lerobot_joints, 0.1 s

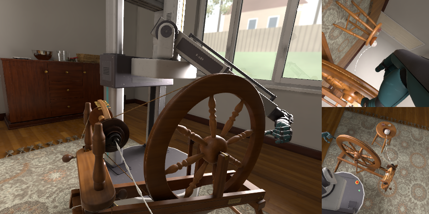R joints -39 59 304 -65 -113 41, 564 200 588, -51 -85 -13, 86 -51 -4, 39, tips 15 9 122, 15 89 122, 6 36 86, -9 32 78, -18 32 69. Torso joints 532. Camera 717 -724 887, -66 71 -23, 72 69 7
{"j1.pos": -39.3, "j2.pos": 58.7, "j3.pos": 304.2, "j4.pos": -65.1, "j5.pos": -113.0, "j6.pos": 41.4, "grip.pos": 41, "thumb_x.pos": 15.1, "thumb_y.pos": 8.8, "thumb_z.pos": 122.2, "index_x.pos": 15.2, "index_y.pos": 88.8, "index_z.pos": 122.3, "middle_x.pos": 6.5, "middle_y.pos": 35.9, "middle_z.pos": 85.8, "ring_x.pos": -8.9, "ring_y.pos": 31.6, "ring_z.pos": 77.8, "little_x.pos": -18.1, "little_y.pos": 31.6, "little_z.pos": 69.4, "t1.pos": 532.4}

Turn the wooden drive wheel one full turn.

{"j1.pos": -40.6, "j2.pos": 59.2, "j3.pos": 330.0, "j4.pos": -64.3, "j5.pos": -114.1, "j6.pos": 41.5, "grip.pos": 47, "thumb_x.pos": 15.1, "thumb_y.pos": 5.0, "thumb_z.pos": 122.4, "index_x.pos": 15.2, "index_y.pos": 90.8, "index_z.pos": 122.3, "middle_x.pos": 6.6, "middle_y.pos": 35.9, "middle_z.pos": 86.4, "ring_x.pos": -9.0, "ring_y.pos": 31.6, "ring_z.pos": 77.7, "little_x.pos": -18.0, "little_y.pos": 32.4, "little_z.pos": 71.0, "t1.pos": 532.4}
